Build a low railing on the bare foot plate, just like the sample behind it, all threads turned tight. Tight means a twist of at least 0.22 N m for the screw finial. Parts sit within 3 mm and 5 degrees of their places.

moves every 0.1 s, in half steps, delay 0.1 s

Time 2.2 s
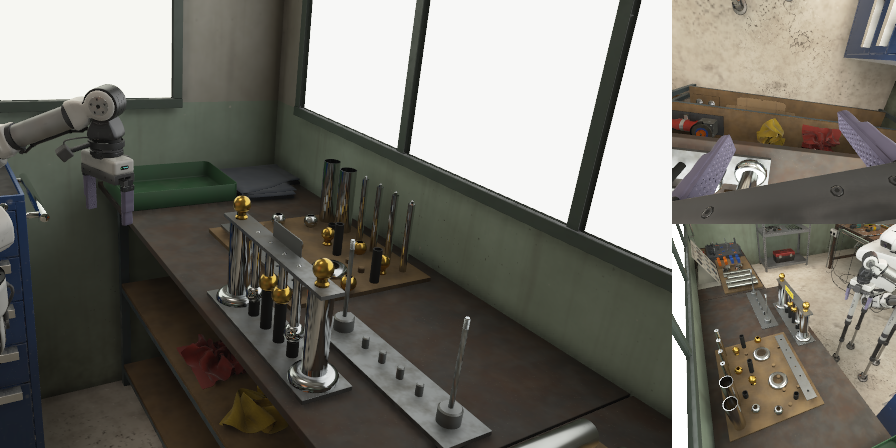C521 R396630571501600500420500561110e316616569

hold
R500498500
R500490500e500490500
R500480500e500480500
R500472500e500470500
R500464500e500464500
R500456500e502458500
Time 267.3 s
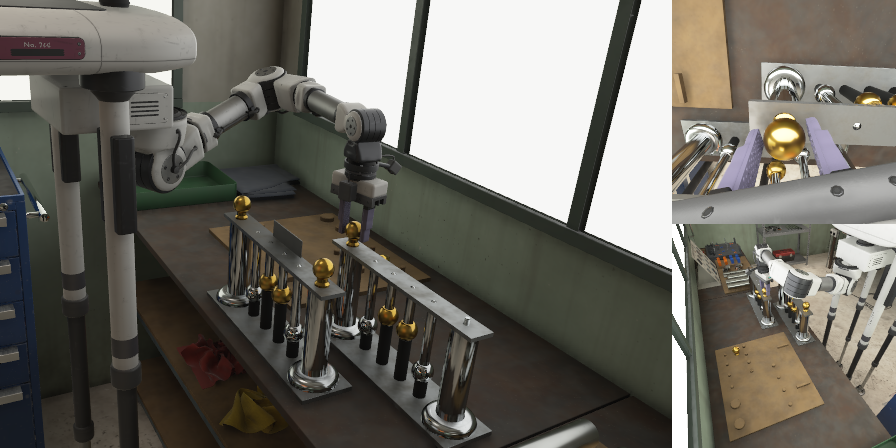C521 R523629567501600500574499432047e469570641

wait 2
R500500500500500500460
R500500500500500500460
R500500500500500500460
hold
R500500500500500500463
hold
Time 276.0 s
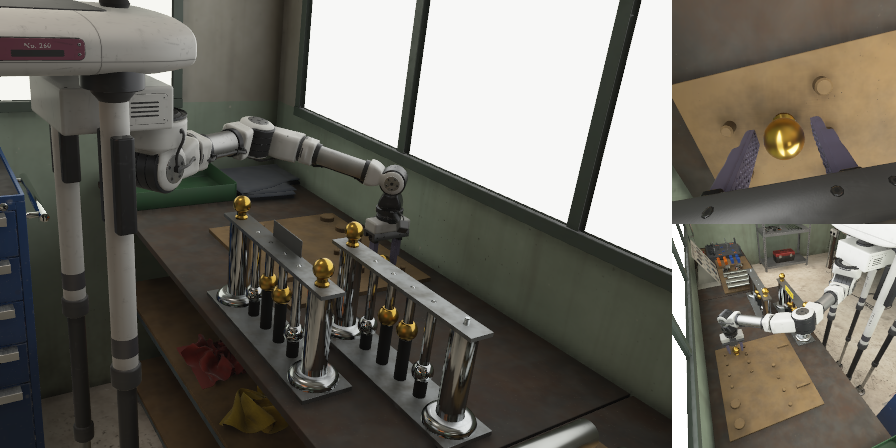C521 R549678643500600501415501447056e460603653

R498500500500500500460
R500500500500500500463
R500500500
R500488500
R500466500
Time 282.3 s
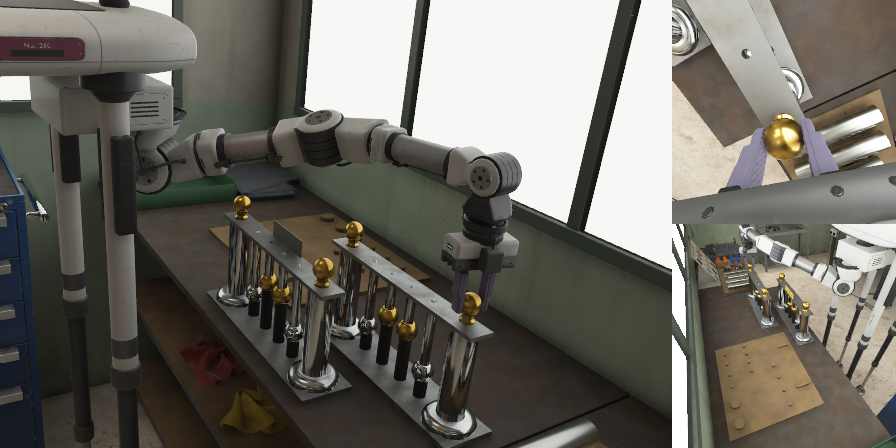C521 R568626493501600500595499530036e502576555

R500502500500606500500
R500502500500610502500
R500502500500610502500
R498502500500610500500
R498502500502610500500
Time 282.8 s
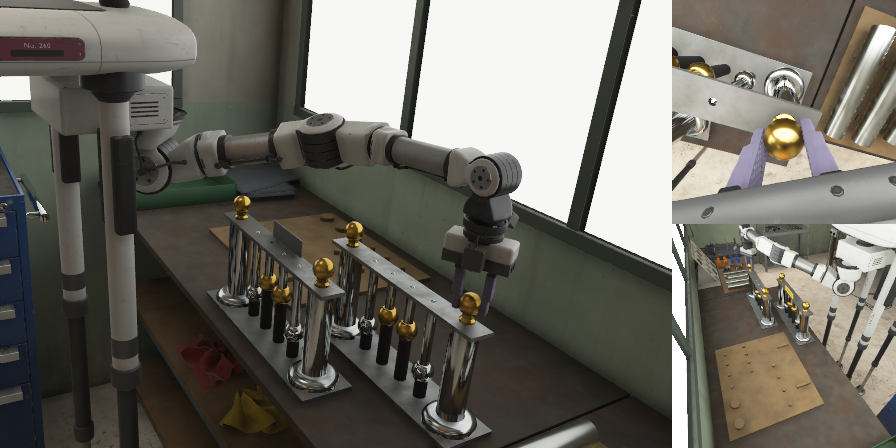C521 R569627493502600500583499445036e503577556

R498502500502610502500
R498502502502610502500
R498502502502610502500
R498500502502610502500
R498500502502610500500
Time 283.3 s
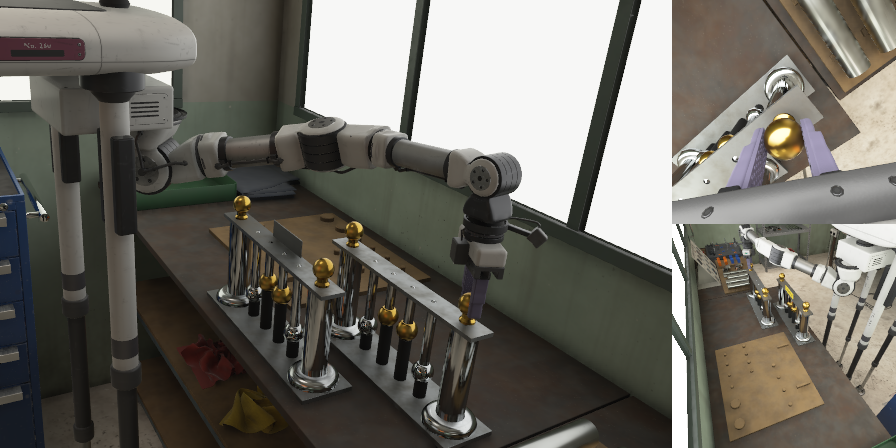C521 R569627492502600500498500400036e503579556

R498500502502610500500
R497500504502610500500
R497500504502610500500
R497500504504610501500
R499500504504610501500
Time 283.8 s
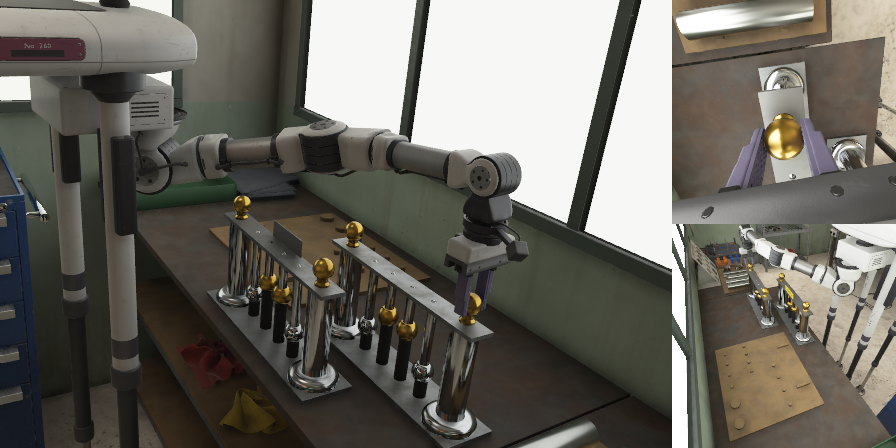C521 R568627492502600499415501448036e504580557

R499500504502610500500
R499500504502610500500
R499500504502610500500
R499500504502610500500
R501500504502610500500
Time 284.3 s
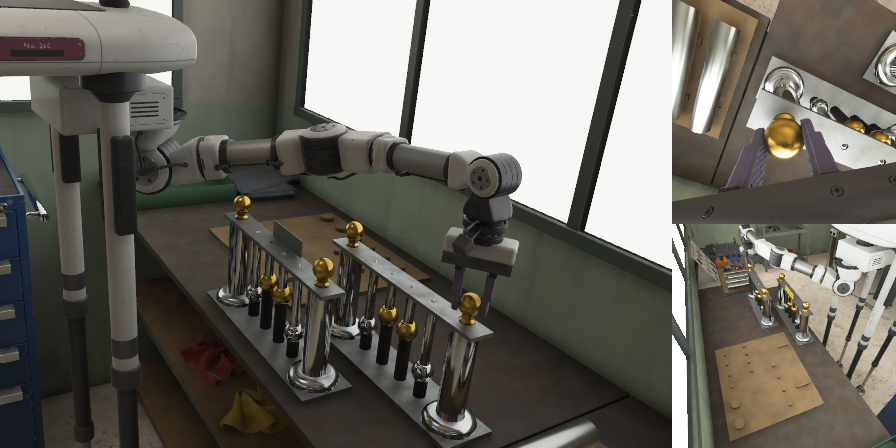C521 R568627492501600500410501544036e504581556

R501500504502610500500
R502500502502608500500
R502500502502608500500
R502500502502610500500
R502500502502610500500
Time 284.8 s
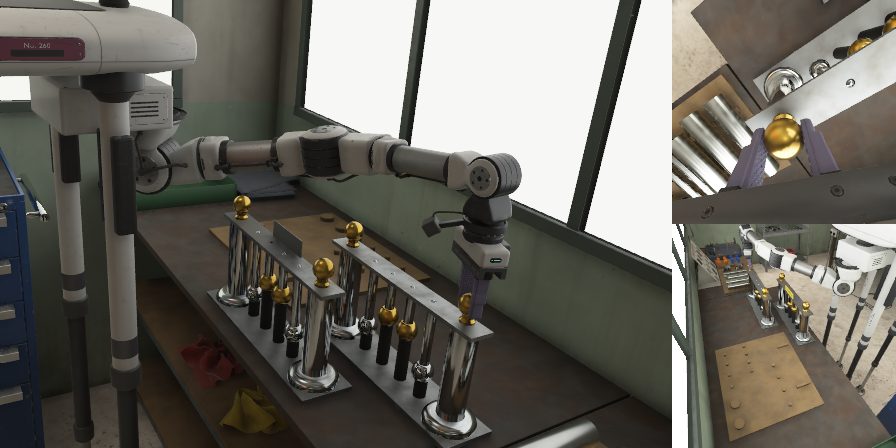C521 R568627492501600500489500599036e504582556

R502500502502602500500
R502500502502566500500
hold
hold
hold
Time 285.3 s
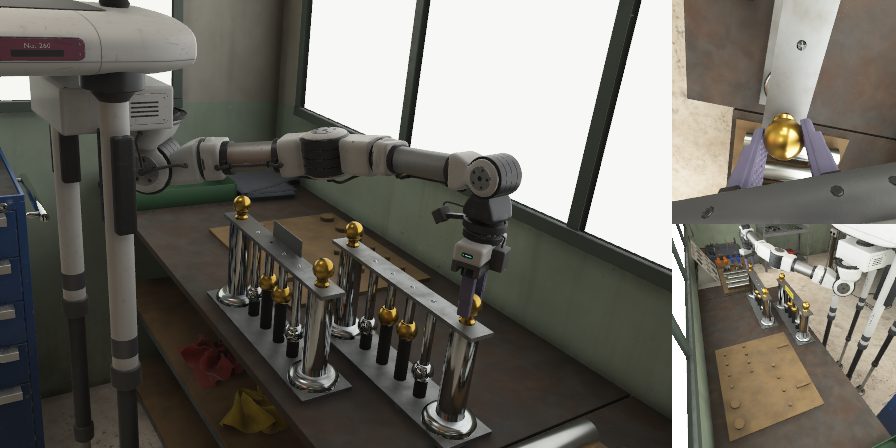C521 R568627493501600500555500583036e504583556

R502500500500500498511
hold
hold
hold
hold
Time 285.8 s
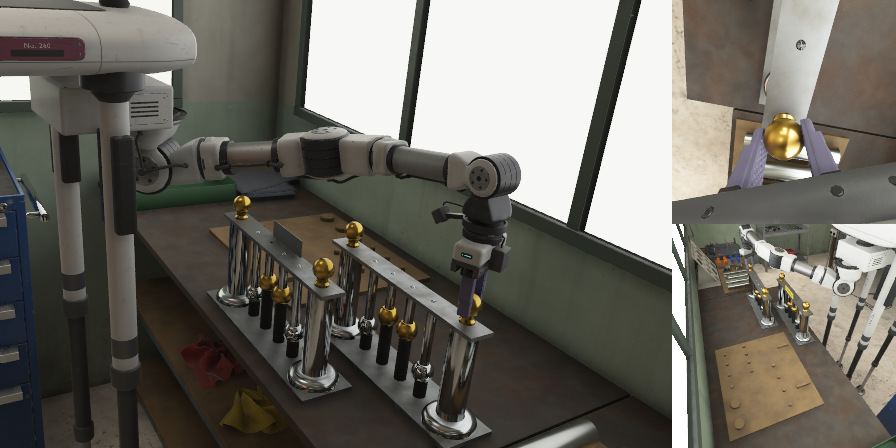C521 R568627493501600500555500583041e505583557

hold
R498498500500476500500
R498500500500434500500
R500500500500404500500
R500500500500394500500
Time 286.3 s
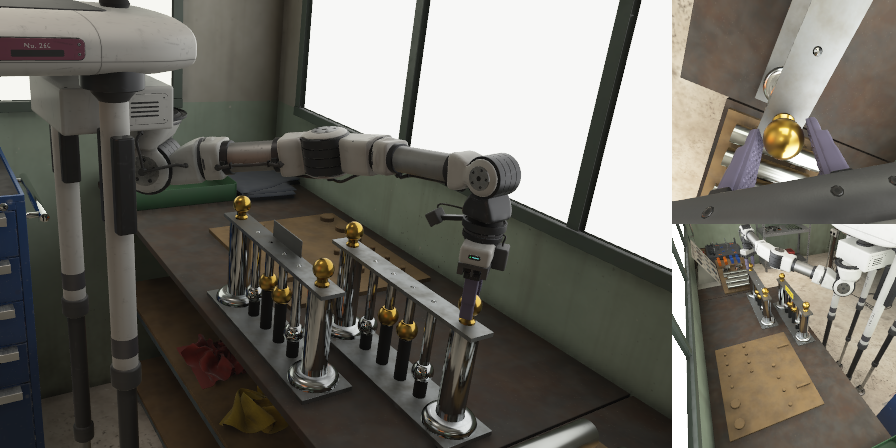C521 R568627493501600500527500596047e504583557

R500500500500392500500
R500500500500392500500
R500500500500394500500
R500500500500394500500
R500500500498392498500
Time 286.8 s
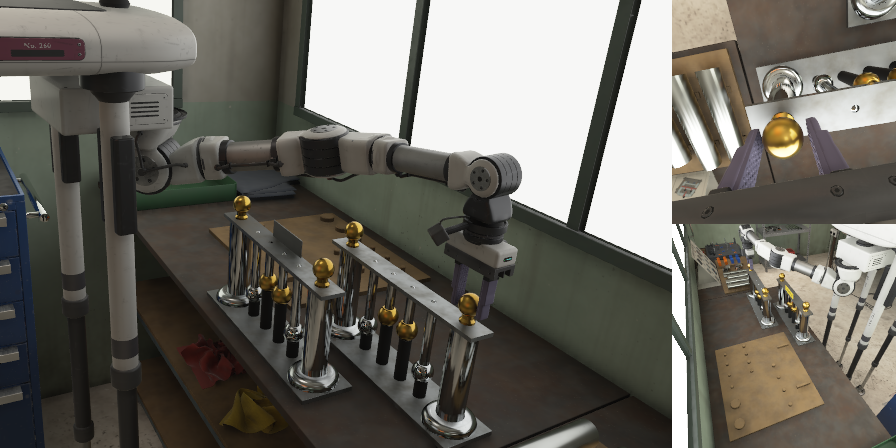C521 R568627493501600501436500576047e504582556

R500500500498392498500
R500500500500392500500
R500500500500392500500
R500500498500394500500
R500500500500394500500
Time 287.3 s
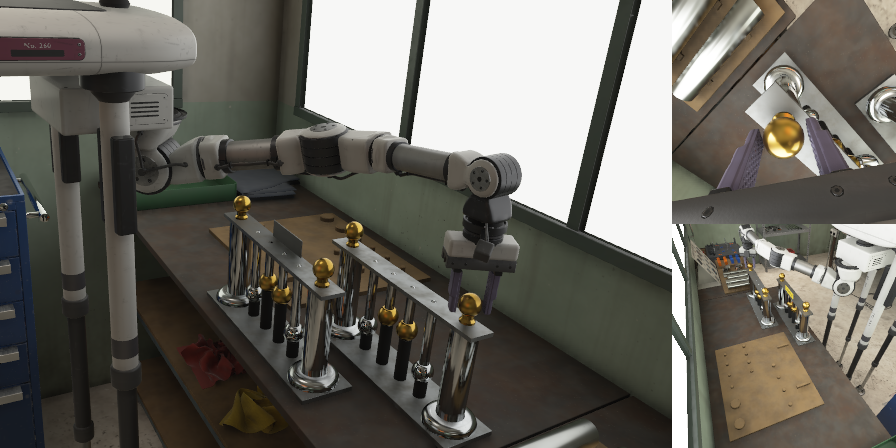C521 R568627493501600501401501488047e504581556

R500500500500392500500
R500500500498392498500
R500500500498394498500
R500500500500394500500
R500502500500392500500
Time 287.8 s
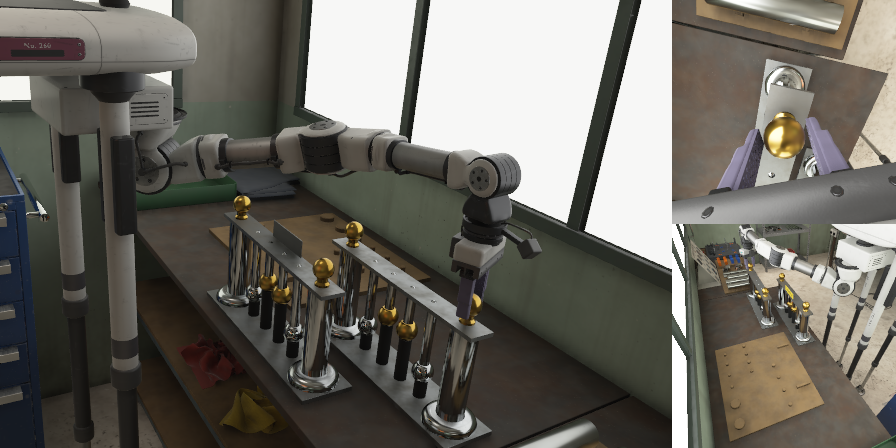C521 R568627493501600500454501411047e504580557

R500502500500392500500
R500500500500392500500
R500500500500392500500
R500500500500392498500
R500500500500394498500e496484501
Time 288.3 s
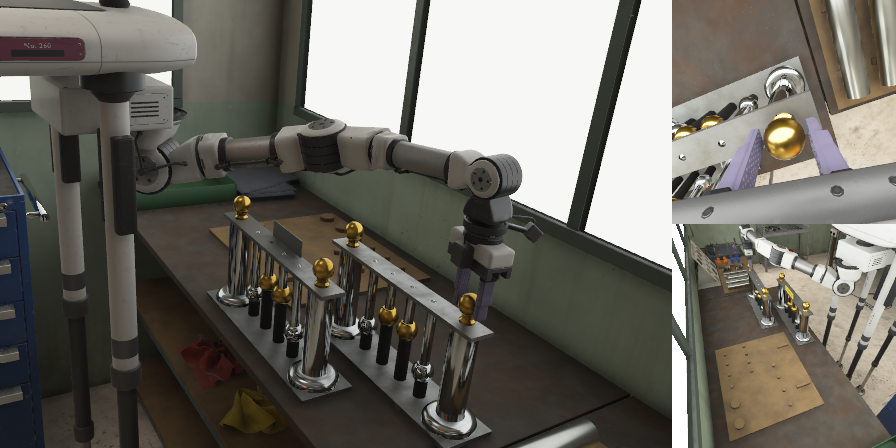C521 R568627493501600500549500413047e504579556

R500500500500394500500
R498500498500392500500
R498500500500416500500
R500500500500458500500
hold
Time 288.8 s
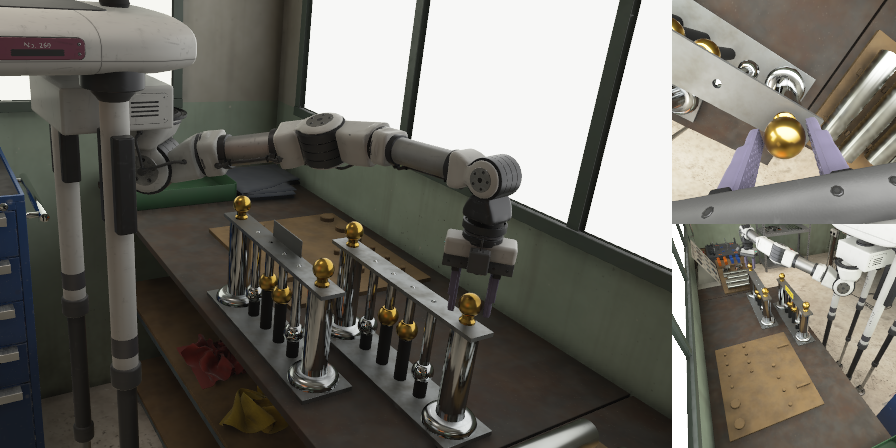C521 R568627492501600500598499480047e503577555

R500500500
hold
R500500500500500500460
R500500500500500500460
R500500500500500500460
hold
R500500500500500500460
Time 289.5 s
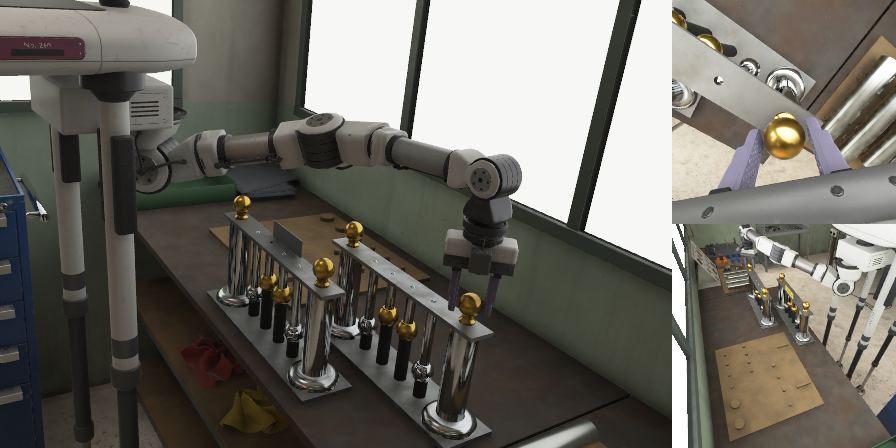C521 R568627492501600500598499481045e503577555

R500500500500500500490
R500500500500524500490
R500500500500566500490
R500500500500596500500
R500500500500606500500
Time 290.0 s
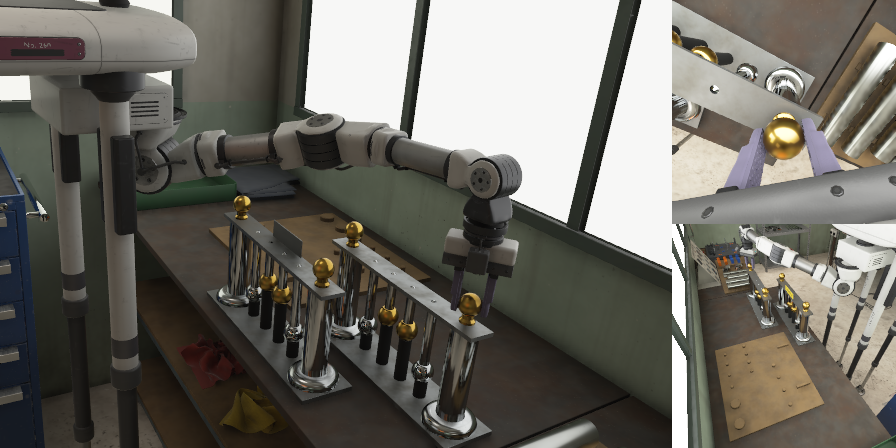C521 R568627492501600500592499461038e503577555

R500500500500606500500
R500500500500606500500
R500500500500608500500
R500500500500608502500
R500500500502608502500
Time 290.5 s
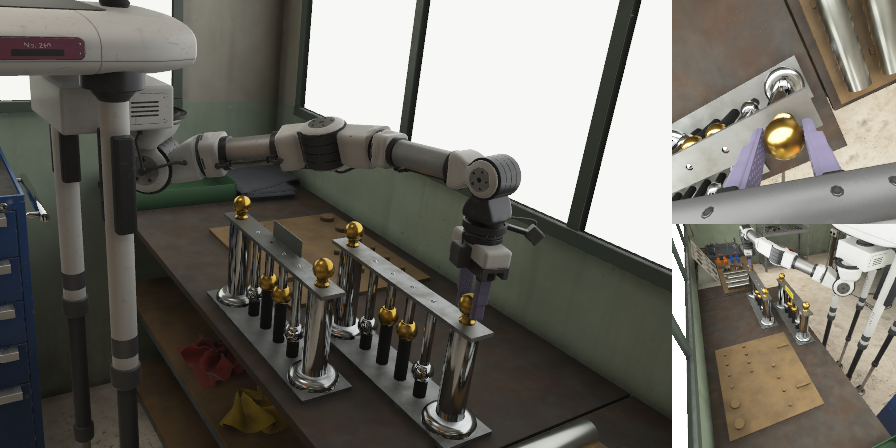C521 R568627492502600500519500402038e503579556

R500500500502608500500
R500500500500608500500
R500498500500608500500
R500498500500608500500
R500498500500606500500
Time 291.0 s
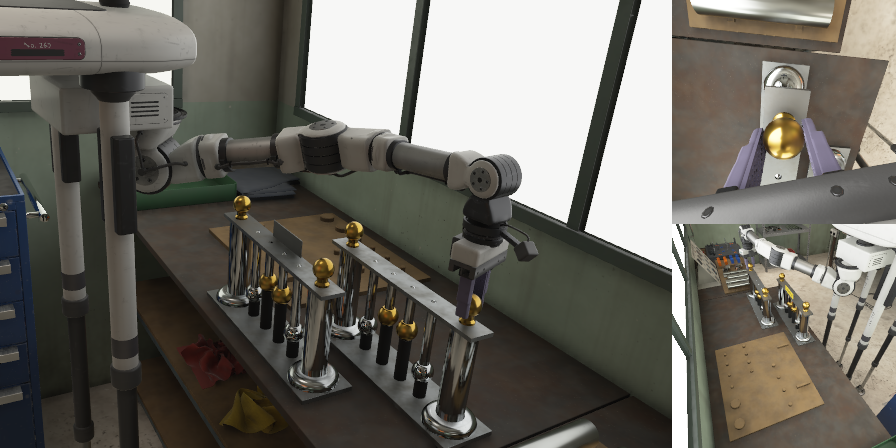C521 R568627492501600500429501430038e504580556

R500498500500606500500
R500498500502608500500
R500498500502608500500
R500498500500608500500
R498498500500608500500
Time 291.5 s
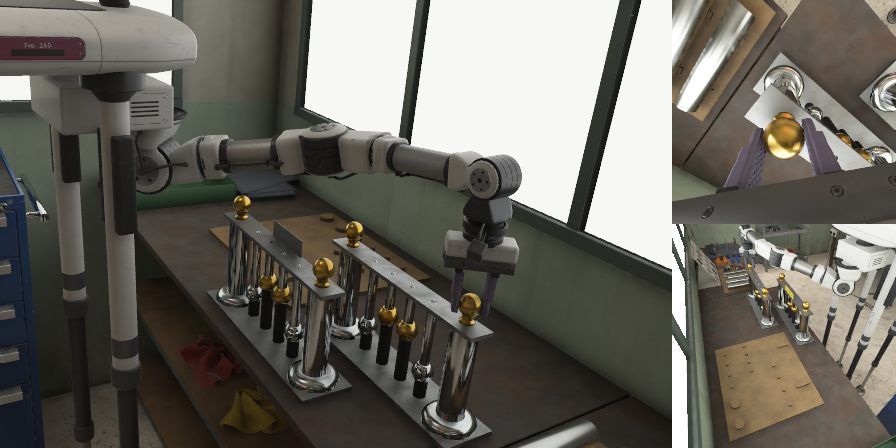C521 R568627493501600500402501520038e504581556

R498498500500608500500
R498498500500608502500
R498498500502608502500
R498498500502608500500
R498498500502606500500
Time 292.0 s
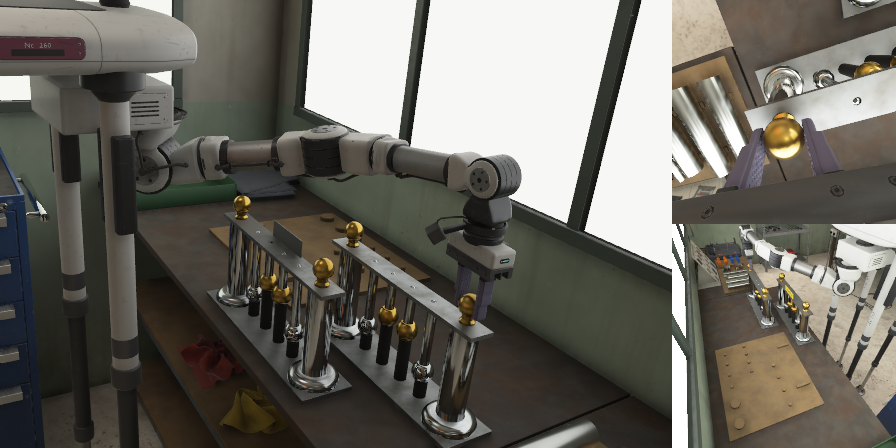C521 R568628492501600500462501593038e504582557

R498498500502606500500
R498498500502608500500
R498498500502586500500
R498498500502542500500
hold
